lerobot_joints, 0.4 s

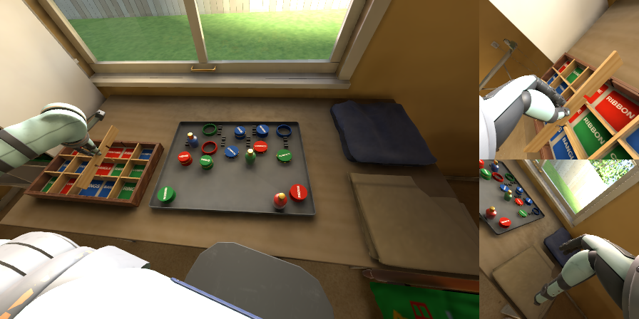R joints 88 147 -61 137 150 -67 10, 298 -363 342, -1 0 -100, 92 39 -1, 81, tips 13 -10 103, 18 89 104, 3 90 105. L joints -35 83 33 112 84 -108 146, 302 626 121, 8 0 -100, 15 -99 1, 0, tips 13 -32 104, 17 -44 106, 4 -44 105. Torso joints 200. Camera 156 26 548, 51 22 -83, 32 -95 -6
{"right_j1.pos": 88.0, "right_j2.pos": 146.8, "right_j3.pos": -61.2, "right_j4.pos": 137.3, "right_j5.pos": 149.5, "right_j6.pos": -66.8, "right_j7.pos": 9.7, "right_grip.pos": 100, "right_thumb_x.pos": 12.6, "right_thumb_y.pos": -10.4, "right_thumb_z.pos": 103.3, "right_index_x.pos": 17.8, "right_index_y.pos": 89.0, "right_index_z.pos": 104.3, "right_middle_x.pos": 3.4, "right_middle_y.pos": 89.6, "right_middle_z.pos": 105.3, "left_j1.pos": -34.9, "left_j2.pos": 82.9, "left_j3.pos": 32.6, "left_j4.pos": 111.5, "left_j5.pos": 83.9, "left_j6.pos": -107.7, "left_j7.pos": 146.2, "left_grip.pos": 0, "left_thumb_x.pos": 13.2, "left_thumb_y.pos": -31.7, "left_thumb_z.pos": 104.3, "left_index_x.pos": 17.3, "left_index_y.pos": -44.3, "left_index_z.pos": 105.7, "left_middle_x.pos": 3.9, "left_middle_y.pos": -44.3, "left_middle_z.pos": 105.2, "t1.pos": 200.0}

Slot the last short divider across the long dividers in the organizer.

{"right_j1.pos": 88.0, "right_j2.pos": 146.8, "right_j3.pos": -61.2, "right_j4.pos": 137.4, "right_j5.pos": 149.5, "right_j6.pos": -66.7, "right_j7.pos": 9.7, "right_grip.pos": 100, "right_thumb_x.pos": 12.6, "right_thumb_y.pos": -10.3, "right_thumb_z.pos": 103.3, "right_index_x.pos": 17.8, "right_index_y.pos": 89.0, "right_index_z.pos": 104.3, "right_middle_x.pos": 3.4, "right_middle_y.pos": 89.6, "right_middle_z.pos": 105.3, "left_j1.pos": -34.9, "left_j2.pos": 80.9, "left_j3.pos": 29.5, "left_j4.pos": 109.7, "left_j5.pos": 80.4, "left_j6.pos": -105.8, "left_j7.pos": 147.4, "left_grip.pos": 0, "left_thumb_x.pos": 14.5, "left_thumb_y.pos": -45.7, "left_thumb_z.pos": 99.2, "left_index_x.pos": 16.6, "left_index_y.pos": -34.0, "left_index_z.pos": 101.6, "left_middle_x.pos": 3.3, "left_middle_y.pos": -40.1, "left_middle_z.pos": 103.5, "t1.pos": 200.0}
